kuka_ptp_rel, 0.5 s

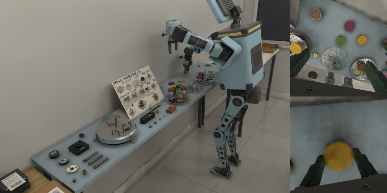R joints 92 21 -102 82 79 -72 55, 511 -93 45, 8 0 -100, 16 -99 1, 57. L joints 132 37 -108 94 -66 90 -119, 471 200 336, 0 0 -100, 14 -99 0, 110. Torso joints 504. Base. Camera -675 1911 895, 60 -68 -43, -77 -63 -7

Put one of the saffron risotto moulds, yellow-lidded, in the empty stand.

R: PTP_REL {A1 -1.25, A2 -0.53, A3 -0.24, A4 -1.37, A5 -0.80, A6 0.93, A7 -0.45}
R: GRIP(46.7)
L: PTP_REL {A1 -0.04, A2 -0.18, A3 0.02, A4 -0.48, A5 0.00, A6 0.10, A7 -0.28}
